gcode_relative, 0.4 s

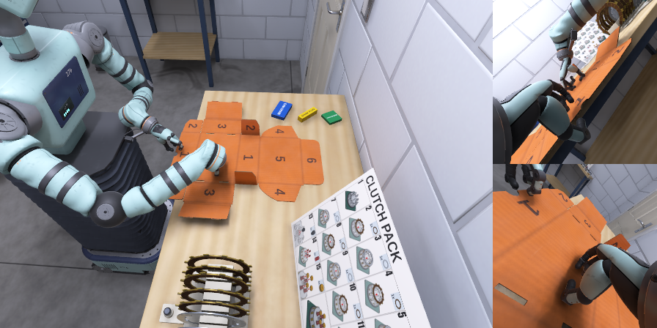R 542 -61 -3, 0 0 -100, 9 100 0, 14, tips 13 20 88, 15 56 88, 5 36 57. L 380 6 1, 47 -17 -87, -81 30 -50, 22, tips 13 -15 91, 14 -63 91, 5 -36 62. Base. Camera 691 -652 745, -6 63 -77, 100 7 -1

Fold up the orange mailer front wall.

T1 G91 G1 X0.0 Y0.0 Z0.0 A0.0 B0.0 C0.0 S20.2
T1 M100 (index) 0.0 1.1 0.2
T1 M100 (middle) 0.0 -0.1 1.7
T2 G91 G1 X23.3 Y0.3 Z-2.7 A0.0 B0.4 C0.0 S22.0
